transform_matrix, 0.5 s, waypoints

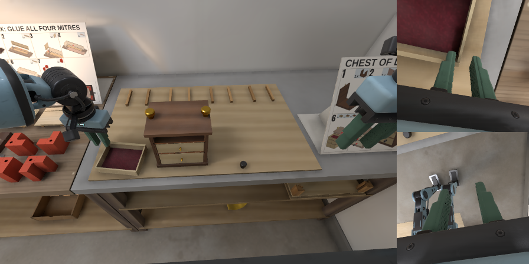R 368 -298 259, 1 1 -100, 0 -100 -1, 36. L 544 281 62, 0 1 -100, 14 99 1, 22. Base. Head -3 50. Camera 186 -4 519, 64 -3 -77, -5 -100 0
right matrix: 1.000 -0.003 0.007 0.368 -0.003 -1.000 0.008 -0.298 0.007 -0.008 -1.000 0.259; gripper: 0.036
left matrix: -0.990 0.143 -0.002 0.544 0.143 0.990 0.007 0.281 0.003 0.007 -1.000 0.062; gripper: 0.022
base: 0.000 0.000 0.000
head: -0.052 0.874

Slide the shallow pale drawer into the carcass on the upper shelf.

right matrix: 1.000 -0.004 0.006 0.368 -0.004 -1.000 0.006 -0.298 0.006 -0.006 -1.000 0.259
left matrix: -0.988 0.152 -0.002 0.545 0.152 0.988 0.007 0.277 0.003 0.007 -1.000 0.026
head: -0.054 0.874
